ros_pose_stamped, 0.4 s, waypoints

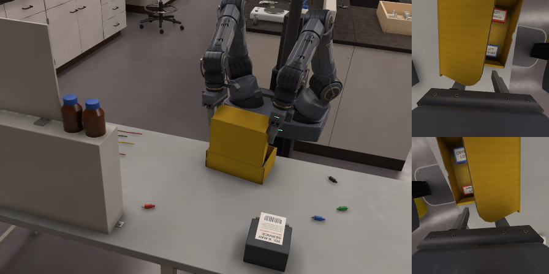R 516 -108 181, 1 10 -99, 100 -8 1, 52. L 515 112 180, 1 -10 -99, -100 -7 -1, 52. Base. Camera 1692 367 893, -78 -34 -53, -43 90 5
right_pose: {position: {x: 0.5162, y: -0.1083, z: 0.1812}, orientation: {x: -0.735, y: -0.676, z: -0.040, w: 0.033}}
right_gripper: {position: 0.0524}
left_pose: {position: {x: 0.5152, y: 0.1119, z: 0.1800}, orientation: {x: 0.731, y: -0.681, z: 0.040, w: 0.033}}
left_gripper: {position: 0.0523}
base: {forward: 0.0000, left: 0.0000, turn_left: 0.000}

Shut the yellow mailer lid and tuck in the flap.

right_pose: {position: {x: 0.5302, y: -0.1091, z: 0.1444}, orientation: {x: -0.720, y: -0.693, z: -0.032, w: 0.031}}
right_gripper: {position: 0.0355}
left_pose: {position: {x: 0.5295, y: 0.1117, z: 0.1440}, orientation: {x: 0.716, y: -0.697, z: 0.035, w: 0.031}}
left_gripper: {position: 0.0355}
base: {forward: 0.0008, left: 0.0000, turn_left: 0.001}
